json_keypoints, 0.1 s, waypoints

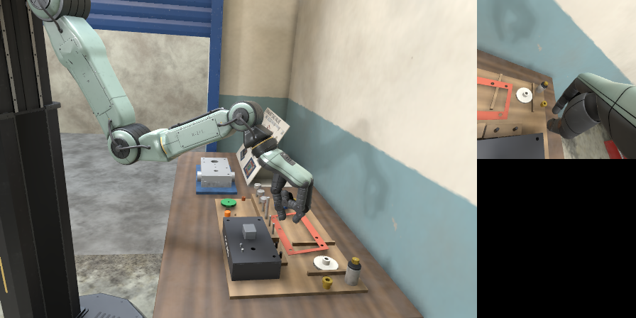R 729 -69 969, 3 -11 -99, 98 -17 5, 5, tips 20 39 149, 21 73 150, 8 53 90, -13 48 80. Base. Camera 748 -782 1343, -20 92 -32, 97 23 7
{"arm": {"points": [726.0, -55.7, 1088.6, 717.3, -66.7, 968.8, 741.5, -70.9, 969.9], "thumb": [19.6, 39.0, 148.9], "index": [21.1, 72.9, 150.2], "middle": [8.0, 52.6, 89.8], "ring": [-13.4, 48.3, 79.6]}, "base": [0.0, 0.0, 0.000]}

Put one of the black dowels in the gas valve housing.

{"arm": {"points": [724.3, -45.4, 1078.8, 713.4, -58.3, 959.4, 736.8, -66.1, 960.6], "thumb": [19.7, 38.9, 149.0], "index": [21.4, 73.4, 150.4], "middle": [8.0, 52.2, 90.0], "ring": [-13.4, 48.3, 79.8]}, "base": [-0.1, 0.0, 0.001]}
